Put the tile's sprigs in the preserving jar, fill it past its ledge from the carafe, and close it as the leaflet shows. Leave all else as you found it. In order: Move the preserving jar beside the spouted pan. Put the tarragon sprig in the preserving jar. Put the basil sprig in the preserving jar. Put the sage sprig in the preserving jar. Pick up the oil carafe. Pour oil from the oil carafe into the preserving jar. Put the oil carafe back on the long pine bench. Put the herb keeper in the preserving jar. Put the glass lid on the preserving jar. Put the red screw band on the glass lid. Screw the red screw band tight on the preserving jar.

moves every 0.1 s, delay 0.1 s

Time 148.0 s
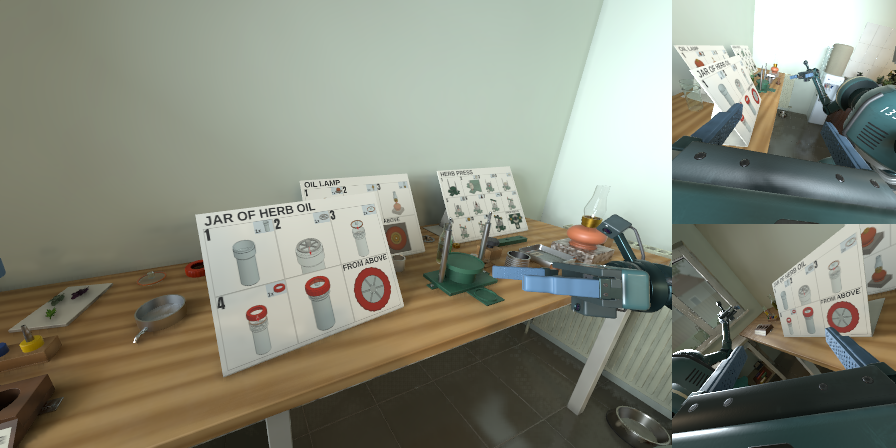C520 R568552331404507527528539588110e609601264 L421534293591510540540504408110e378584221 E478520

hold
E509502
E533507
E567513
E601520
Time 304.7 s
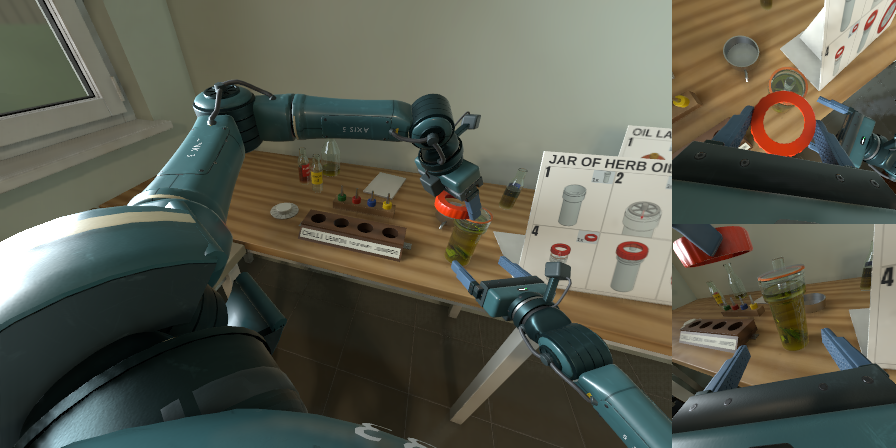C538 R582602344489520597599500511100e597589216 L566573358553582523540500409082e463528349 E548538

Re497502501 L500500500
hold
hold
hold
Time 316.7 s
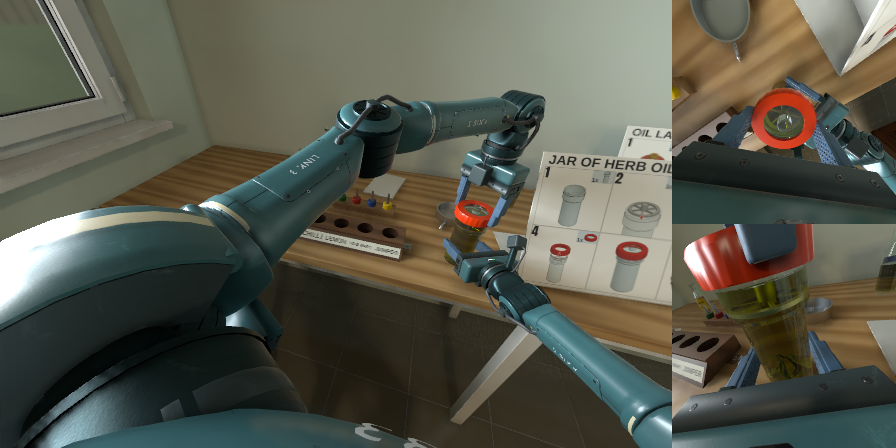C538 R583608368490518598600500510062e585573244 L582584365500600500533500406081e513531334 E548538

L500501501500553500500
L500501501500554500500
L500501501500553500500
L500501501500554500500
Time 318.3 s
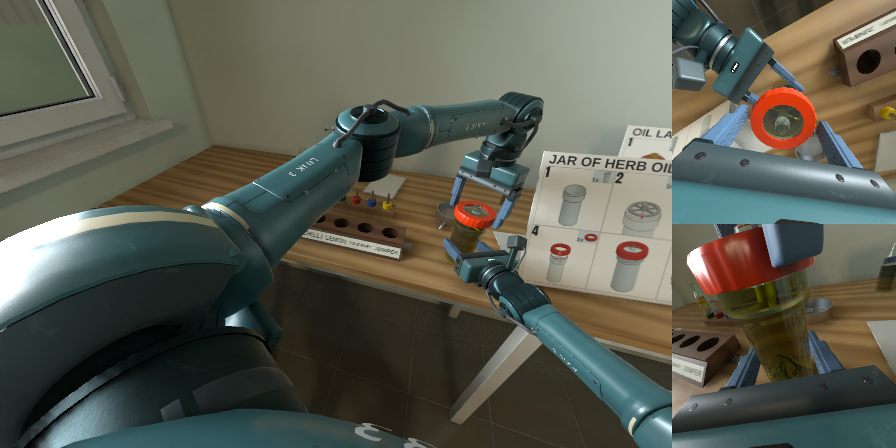C538 R583608368490517598599500510062e585573244 L582585365500600500446500584097e513533335 E548538

L500499500500497500500
L501500500500479500500
L500500500500459500500
L500500500500449500500
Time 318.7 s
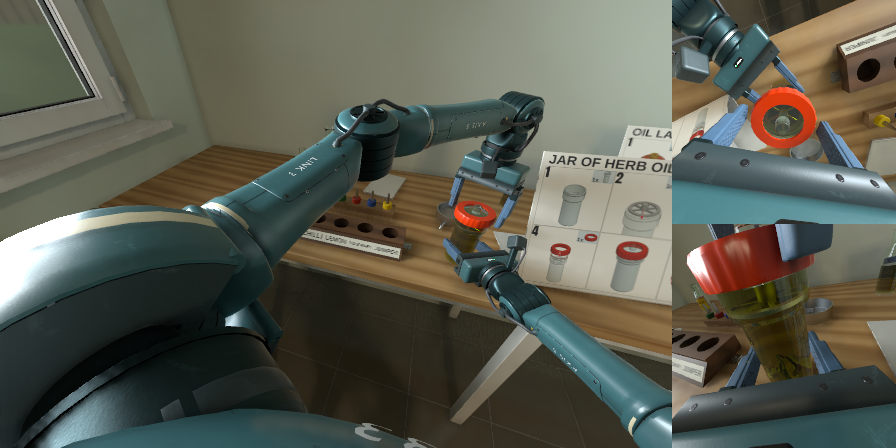C538 R583608368490517598599500510062e585573244 L582584365500600500430500572097e513532335 E548538

L500500500500448500500
L500500500500447500500
L500500500500447500500
L500500500500447500500
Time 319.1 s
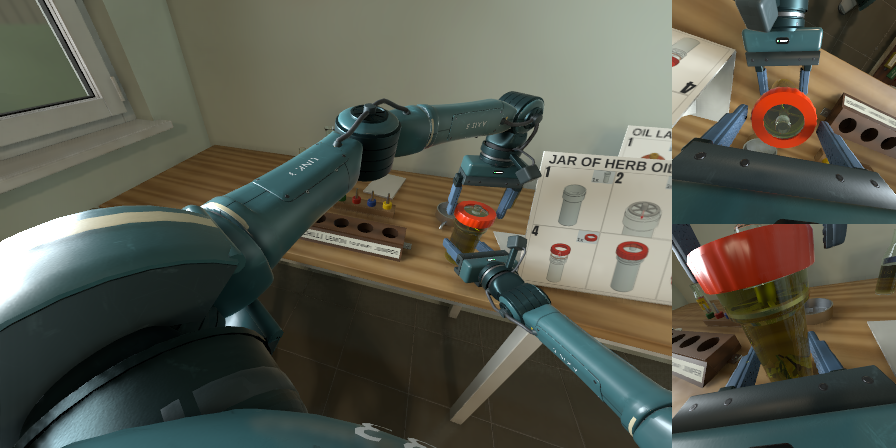C538 R583608368490517598599500510062e585573244 L582584365500600500400500504097e513532335 E548538

L500500500500447500500
L500500500500447500500e500494499
L500500500500448500500
L500500500500447500500
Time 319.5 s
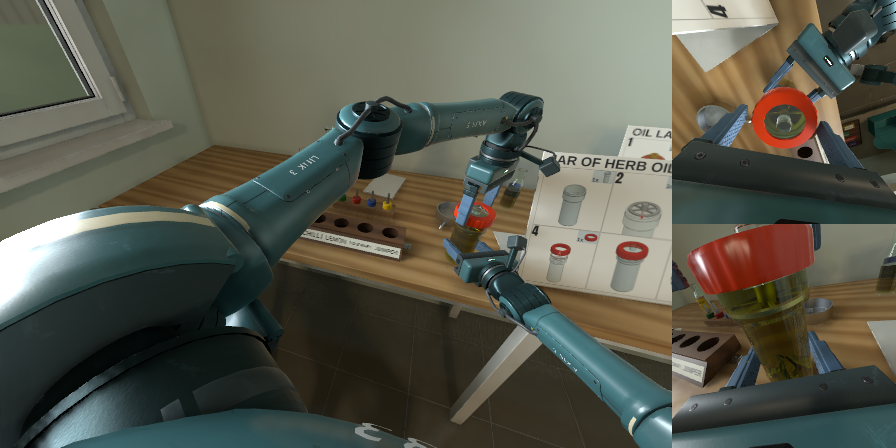C538 R583608368490517598599500510062e585573244 L582584365500600500420500441097e513531335 E548538

L500500500500447500500
L500500500500447500500
L500500500500448500500
L500500500500448501500
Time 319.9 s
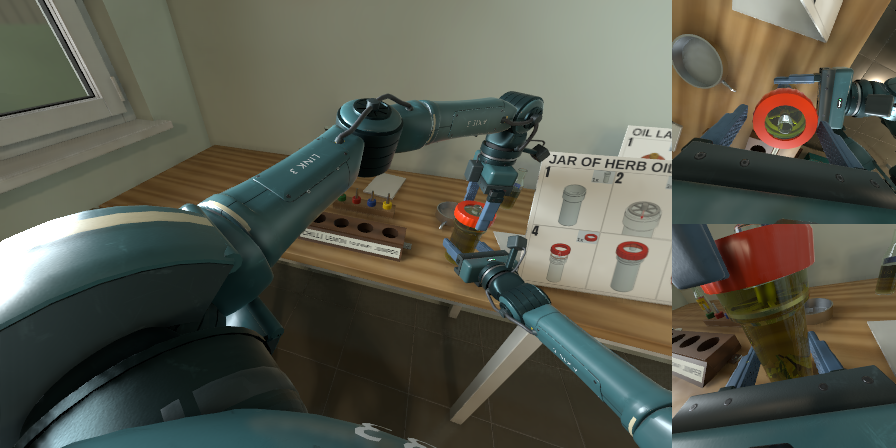C538 R583608368490517598599500510062e585573244 L582584365500600500493500400097e513530334 E548538

L500500500501447501500
L500500500501447500500
L500500500500447500500
L500500500500448500500
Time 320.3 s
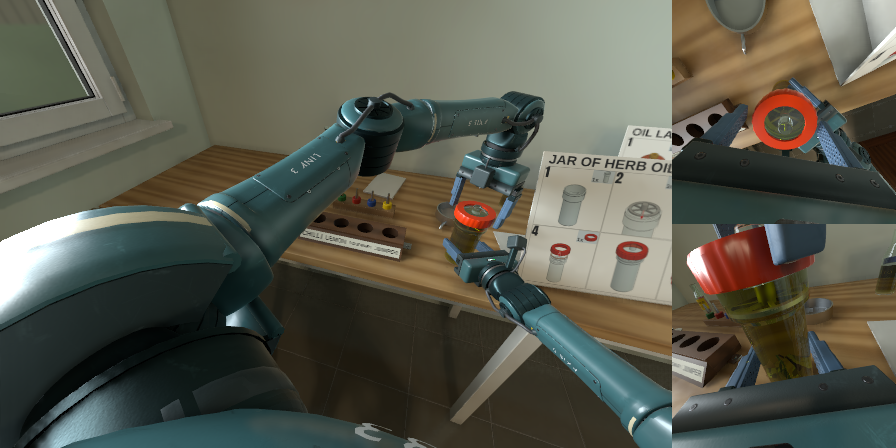C538 R583608368490517598599500510062e585573244 L582584365500600500564500423097e513530334 E548538

L501500499500447500500
L500500500500447500500
L500500500500447500500
L500500500501448500500
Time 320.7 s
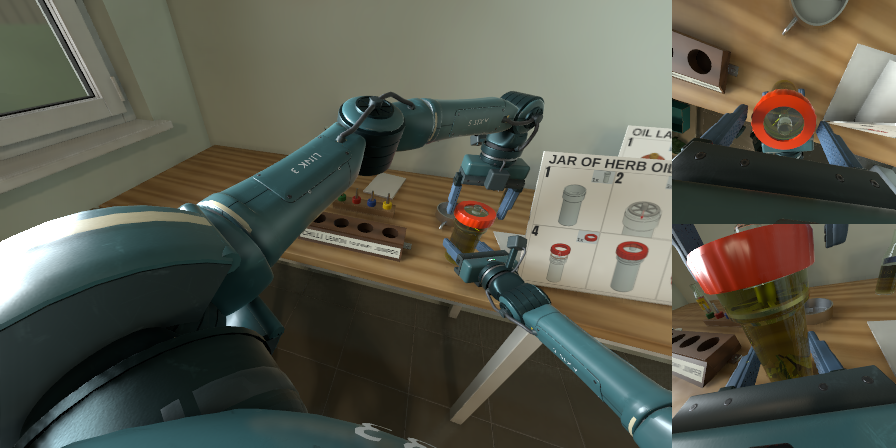C538 R583608368490517598599500510062e585573244 L582584365500600500599500489097e513530334 E548538

L500500500501451500500
L499500500500468500500
hold
L500500500
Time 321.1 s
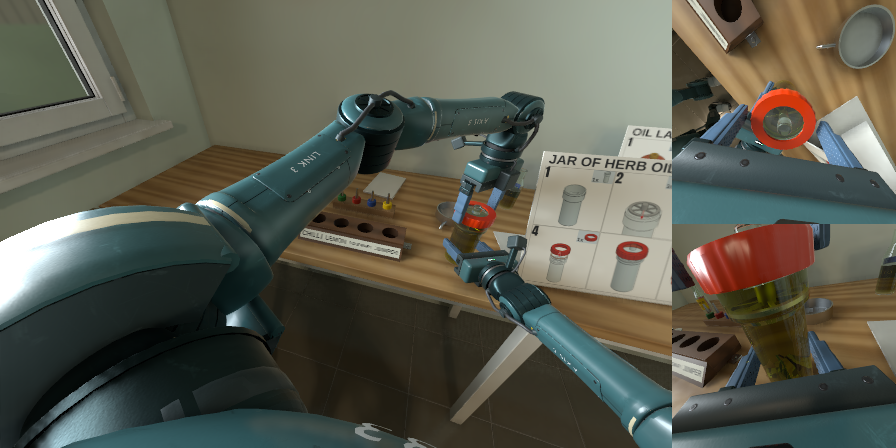C538 R583608368490517598599500510062e585573244 L582584365500600500590500544097e513529334 E548538

L500500500500500500475
hold
hold
hold
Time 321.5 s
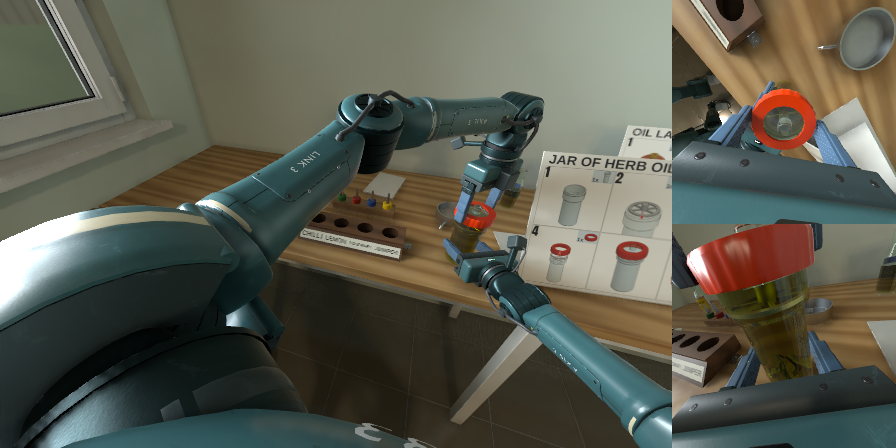C538 R583608368490517598599500510062e585573244 L582584365500600500589500545083e513529334 E548538

hold
hold
hold
hold
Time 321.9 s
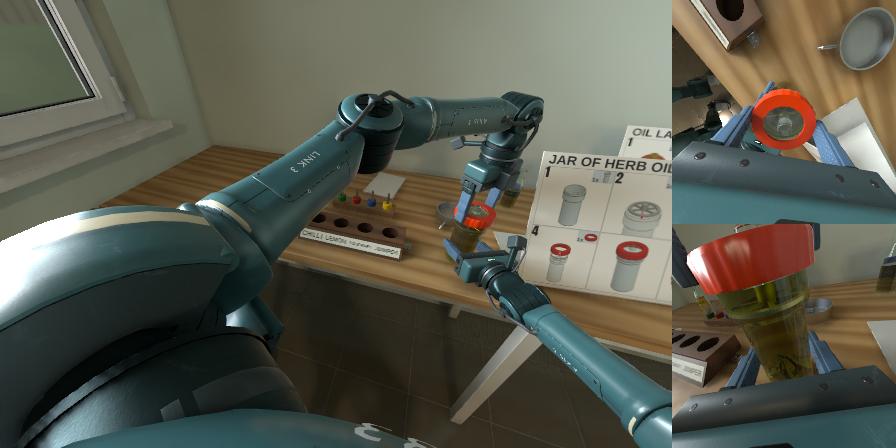C538 R583608368490517598599500510062e585573244 L582584365500600500589500545082e513529334 E548538

L500500500500521500500
L500500500500543500500
L500500500500553500500
L500500500500552500500
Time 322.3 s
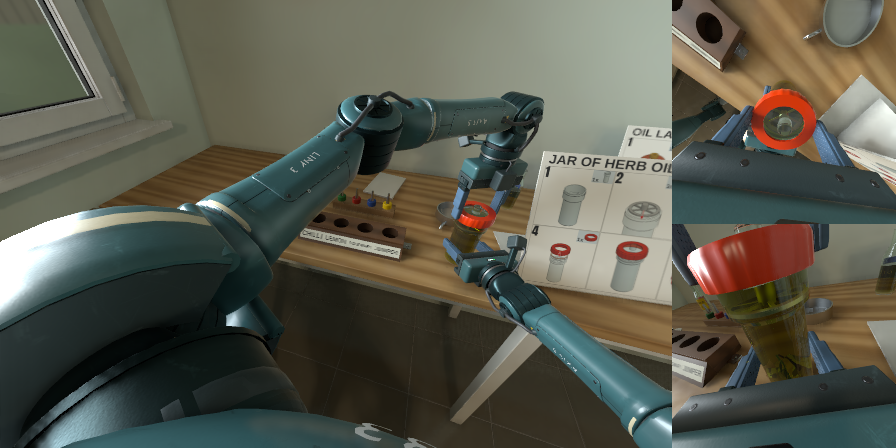C538 R583608368490517598599500510062e585573244 L582584365500600500600500507082e513529334 E548538

L500500500500553500500
L500500500500552500500
L500500500500553501500
L499500500500552501500
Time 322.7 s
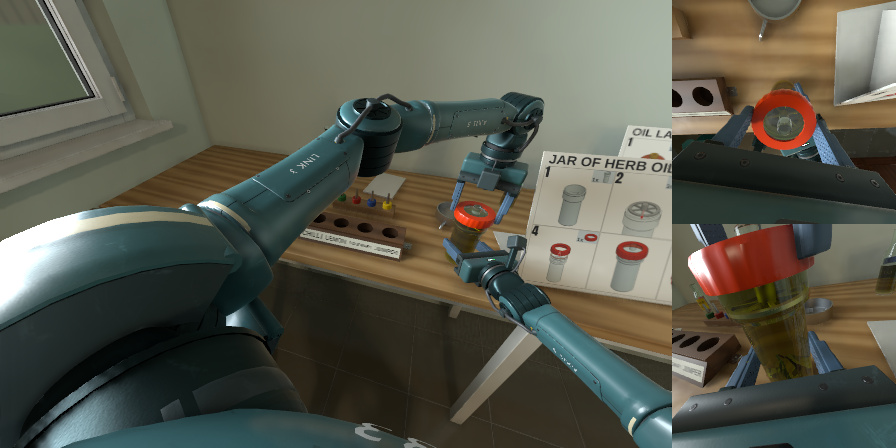C538 R583608368490517598599500510062e585573244 L582585365501600500577500436082e513530334 E548538

L499500500500553500500
L499500501500552501500
L499500501500552501500
L499500501500552501500
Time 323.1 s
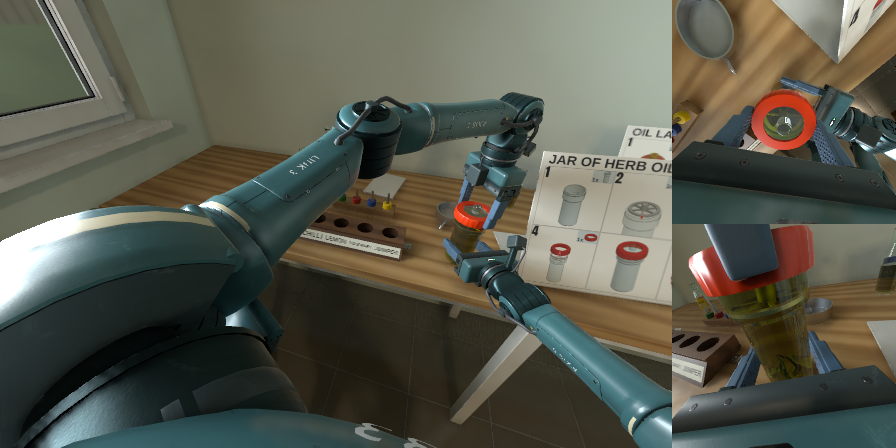C538 R583608368490517598599500510062e585573244 L582585365500600500512500401082e513531335 E548538

L499500501500553500500
L499500501500553500500
L499500501500552500500
L499500501500552501500
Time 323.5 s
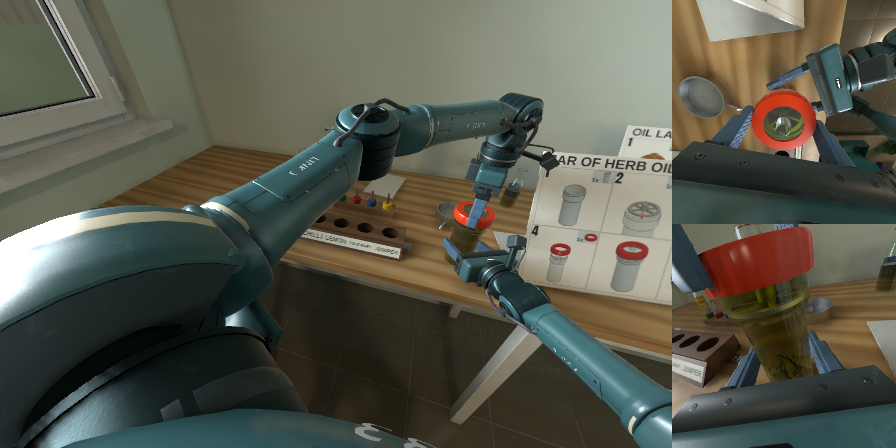C538 R583608368490518598599500510062e585573244 L582585365501600500439500421082e513532335 E548538

L499500501501552500500
L499500501501552500500e501497501
L499500502500553500500
L500500502500549501500
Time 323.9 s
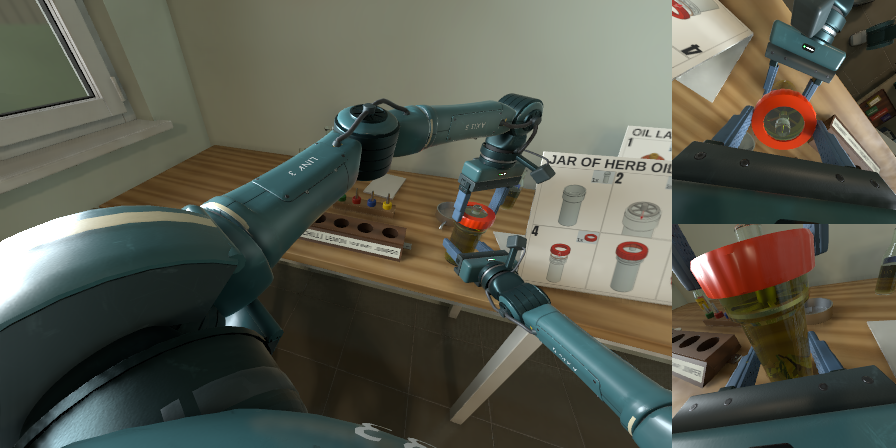C538 R583608368490518598599500510062e585573244 L582585364501600500401500485082e513532335 E548538

L500500501501531500500
L500500501501513500500
hold
hold
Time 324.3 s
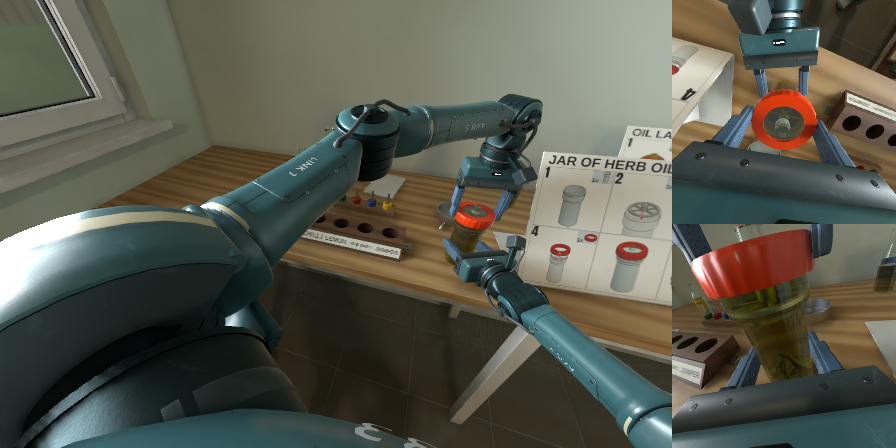C538 R583608369491517598600500509062e584574244 L582585365501600500402501520082e513532335 E548538

R499500498500498500538 L500500500500502501522
hold
hold
hold
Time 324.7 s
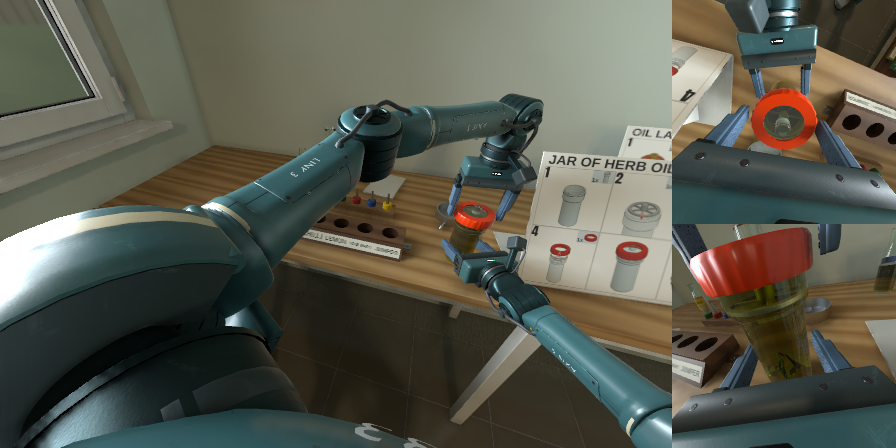C538 R583609368491517598600500510078e584574244 L582585365500600500402500521097e513532334 E548538

hold
L500500500
L500499500
R500500496 L500496500
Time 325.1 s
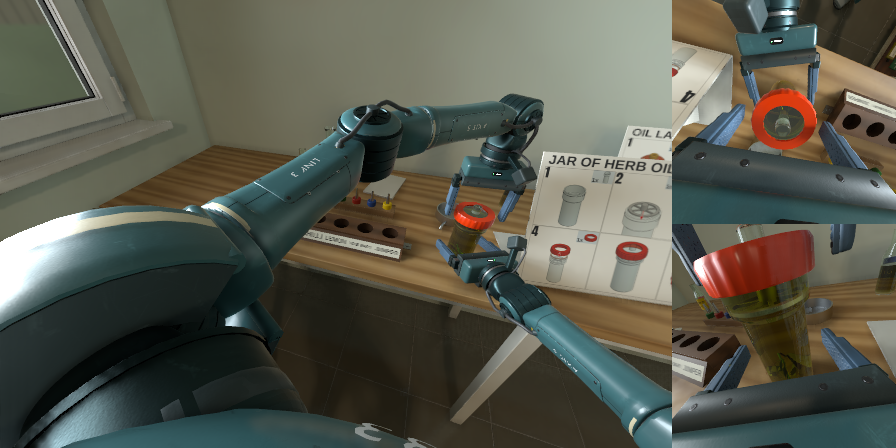C538 R583608368490517598599500510100e585573244 L582585365500600500402500522104e514532334 E548538

R501500491 L500491500
R502501483 L499484499500499499500
R502499477 L498477498
R503497471 L493472495500499500500
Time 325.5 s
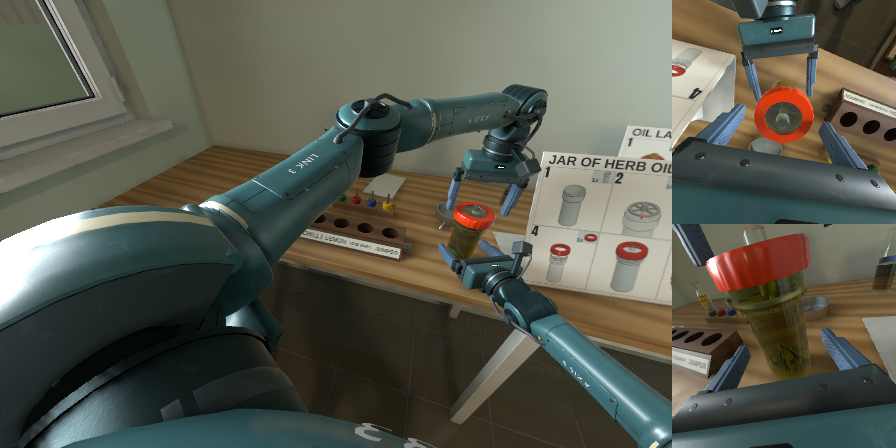C538 R583609363490518598599500510100e588576239 L581580365500600500402500521104e513531334 E548538

R504494467 L489471490
R504491466 L483472486
R503488468 L480475484
R503489474 L483481487
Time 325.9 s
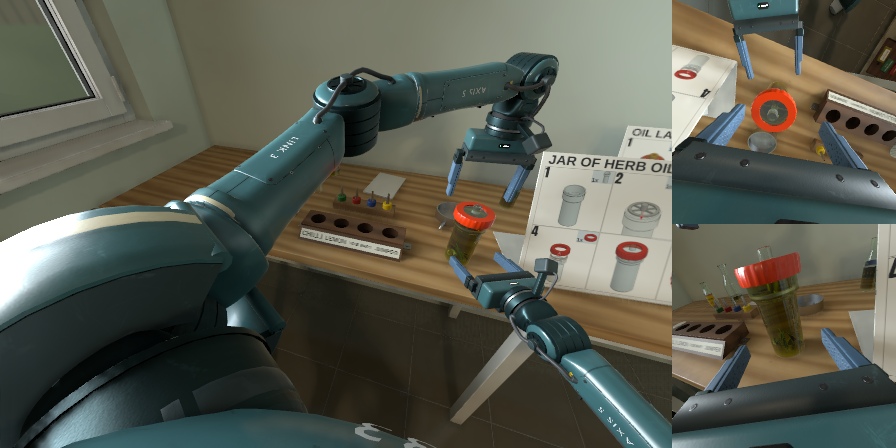C538 R585607351490518598599500510100e594587223 L577570361500600500402500520104e506524337 E548538

R502493484 L490488492
R501497493 L495495496
R500500498
L500500500
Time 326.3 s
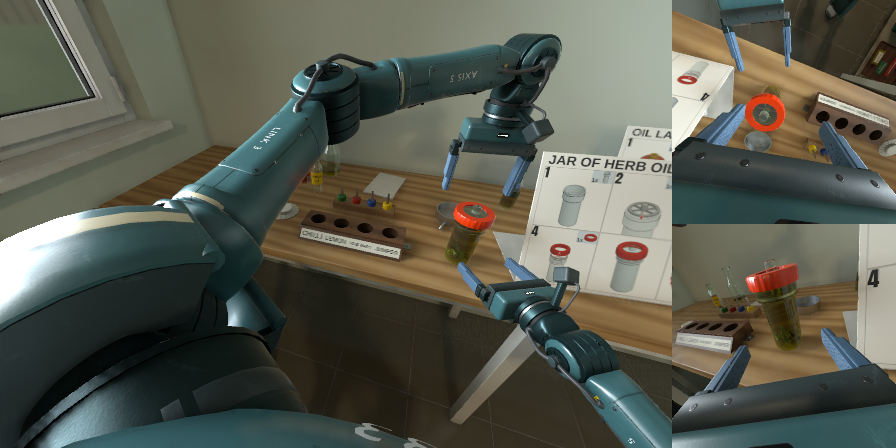C538 R585603343490518598599500510100e597590215 L572564357500600500402500520104e500521340 E548538

hold
hold
hold
hold
